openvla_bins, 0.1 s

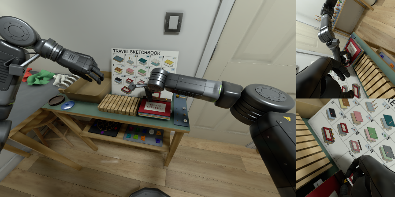R 1 -4 590, 2 70 71, -24 -69 68, 9, tips 18 29 106, 18 63 108, 6 44 66, -10 42 59, -21 41 54. L -238 -81 438, 9 37 92, -98 -12 15, 30, tips 15 -24 124, 24 -69 125, 6 -69 125, -10 -40 66, -22 -39 59. Base. Head 4 33. Camera 1258, -1 -73 -68

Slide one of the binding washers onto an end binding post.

128 128 128 128 128 128 48 128 127 128 128 130 128 128 128 130 128 127 130 128 128 130 128 128 128 128 128 128 81 128 128 128 128 128 128 128 128 128 128 128 128 128 128 128 128 128 128 128 128
